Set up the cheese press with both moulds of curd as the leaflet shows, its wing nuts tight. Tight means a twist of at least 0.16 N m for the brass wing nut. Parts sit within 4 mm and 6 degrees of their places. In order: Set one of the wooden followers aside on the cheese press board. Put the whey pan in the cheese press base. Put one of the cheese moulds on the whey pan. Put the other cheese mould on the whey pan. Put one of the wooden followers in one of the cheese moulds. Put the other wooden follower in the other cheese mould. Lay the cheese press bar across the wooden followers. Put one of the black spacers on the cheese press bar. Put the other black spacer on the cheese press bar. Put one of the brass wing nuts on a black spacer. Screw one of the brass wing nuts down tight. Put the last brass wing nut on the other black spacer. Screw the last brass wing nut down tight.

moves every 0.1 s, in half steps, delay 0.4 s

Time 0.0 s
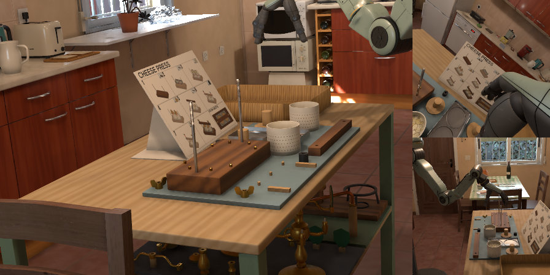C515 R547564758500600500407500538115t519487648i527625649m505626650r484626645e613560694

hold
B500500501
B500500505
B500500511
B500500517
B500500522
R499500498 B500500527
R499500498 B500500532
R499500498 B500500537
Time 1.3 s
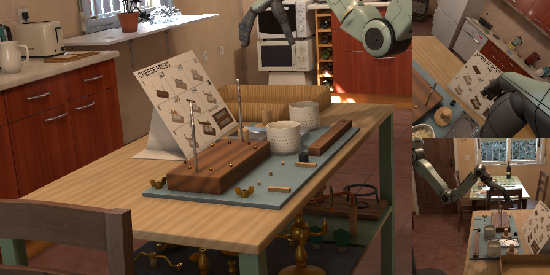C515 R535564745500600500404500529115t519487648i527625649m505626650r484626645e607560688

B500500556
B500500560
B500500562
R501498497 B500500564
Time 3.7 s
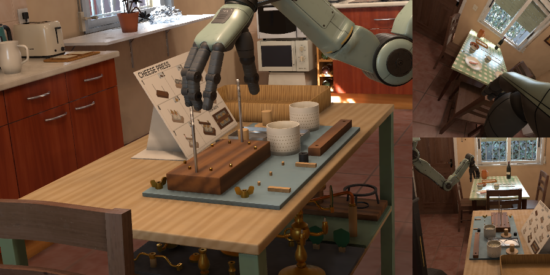C515 R504564560500600500432500427115t519487648i527625649m505626650r484626645e587560599

B500500521
B500500515
R498500503 B500500510
hold
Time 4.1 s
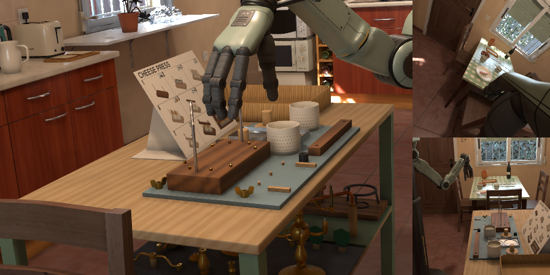C515 R512564541500600500440500420115t519487648i527625649m505626650r484626645e590560590

B505500501
B516500500
R500502497 B530500500
B541500499
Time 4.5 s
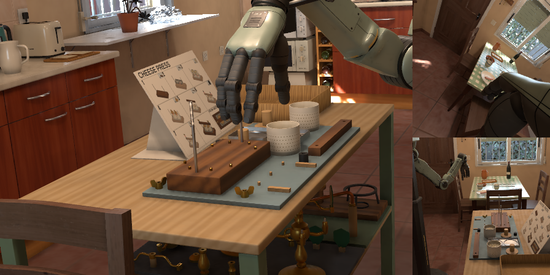C515 R517564534500600500444500417115t519487648i527625649m505626650r484626645e592560586

B548500499
B550500500
B547500500
B539500500
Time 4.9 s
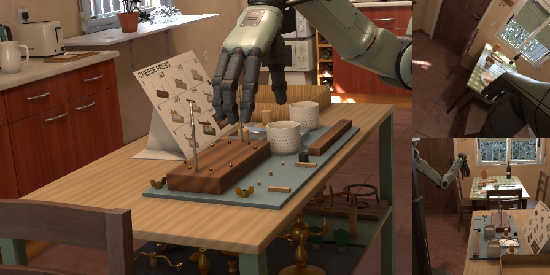C515 R514563529500600499445499417115t519487648i527625649m505626650r484626645e589560580

B528500500
B515500500
B504500498
B499500494
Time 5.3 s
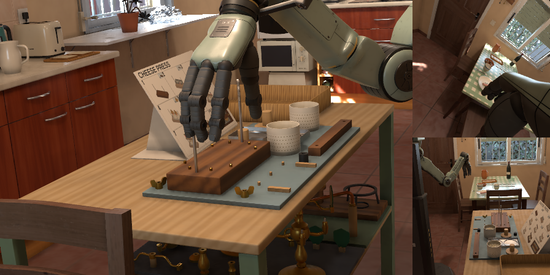C515 R501564510500600500445500417115t519487648i527625649m505626650r484626645e577560562

B499500489
B500500483
B501500478
B500500473
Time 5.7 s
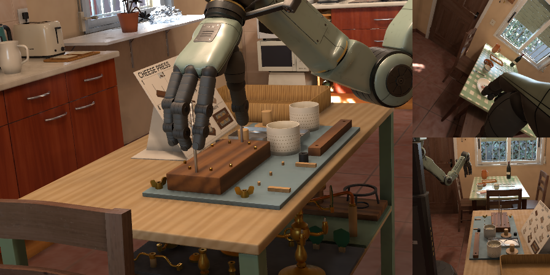C515 R497564503500600500444501417115t519487648i527625649m505626650r484626645e572560556

R501498503 B500500468
R501496505 B500500462
B500500458
B500500454
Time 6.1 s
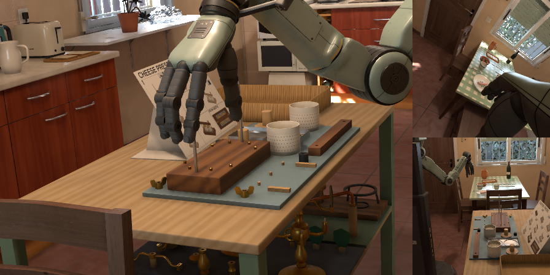C515 R493564512500600500440500420115t519487648i527625649m505626650r484626645e571560560

B500500451
B500500447
R501500503 B500500443
B500500440
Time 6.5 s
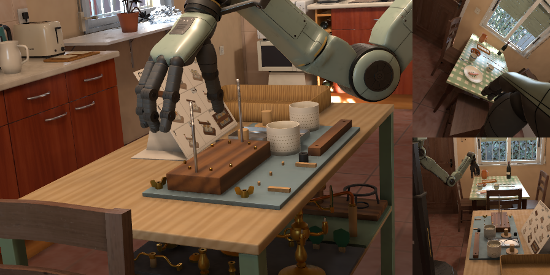C515 R484564530500600500432500427115t519487648i527625649m505626650r484626645e567560569

B500500438
B500500436
B500500434
B500500432
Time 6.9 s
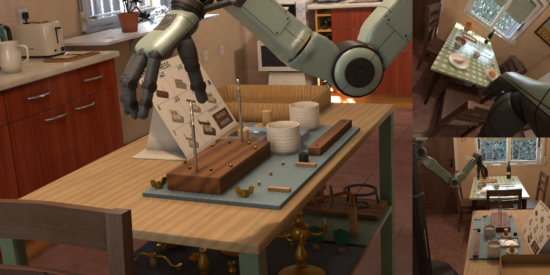C515 R475564558500600500421500439115t519487648i527625649m505626650r484626645e563560583

B500500431
B500500431
B500500431
B500500431
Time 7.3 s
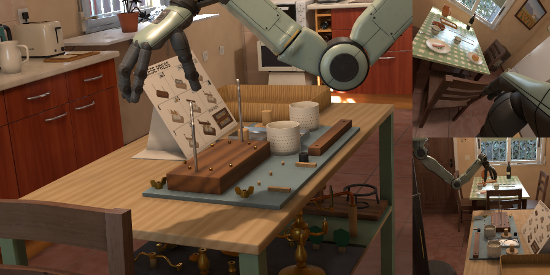C515 R471564593500600500410500456115t519487648i527625649m505626650r484626645e562560600

B500500432
B500500434
B500500435
B500500437
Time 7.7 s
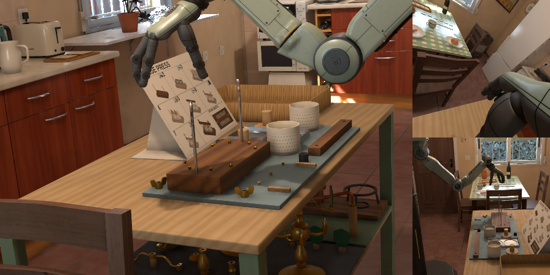C515 R474564631500600500403500476115t519487648i527625649m505626650r484626645e565560619

B500500440
B500500443
B500500446
B500500450
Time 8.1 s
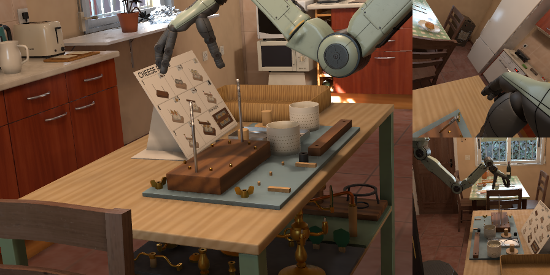C515 R485564667500600500400500496115t519487648i527625649m505626650r484626645e571560636

B500500454
B500500458
B500500462
R499500498 B500500467
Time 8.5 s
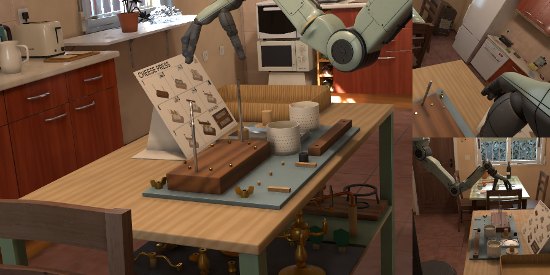C515 R500564695500600500401500514115t519487648i527625649m505626650r484626645e579560649

B500500472
B500500477
R499498498 B500500483
R497498497 B500500488
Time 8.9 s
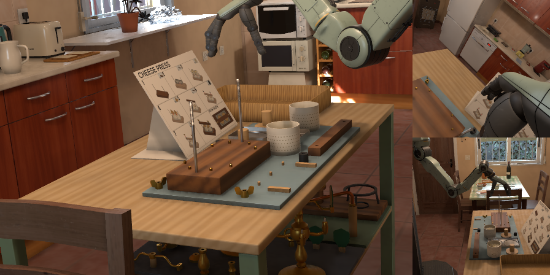C515 R514564714500600500404500527115t519487648i527625649m505626650r484626645e586560658

B500500494
hold
hold
hold
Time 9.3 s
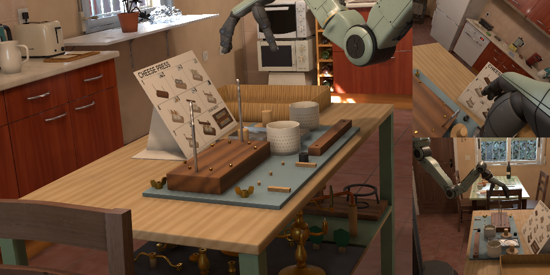C515 R523564723500600500406500534115t519487648i527625649m505626650r484626645e591560662

R500506500e500506500
R500520500e500520500
R500534500e500534500
R500546500e501542499
R500552500e505546496
